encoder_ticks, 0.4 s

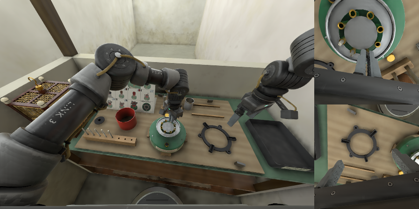R joints 137 53 -124 130 -77 23 141, 399 -360 293, 1 0 -100, -34 94 0, 110. L joints 104 -18 -119 72 -61 23 121, 510 -87 141, 0 0 -100, 87 49 0, 6. Torso joints 754. Base. Head 0 45. Camera 130 -1 652, 71 0 -71, 0 -100 0
3605,2656,638,3532,1169,2311,3657,110,3234,1848,689,2864,1350,2312,3428,6,754,0,0,2048,2047,2562

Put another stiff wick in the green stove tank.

3607,2657,639,3533,1168,2312,3657,110,3228,1849,688,2869,1353,2304,3431,20,753,0,0,2048,2047,2562
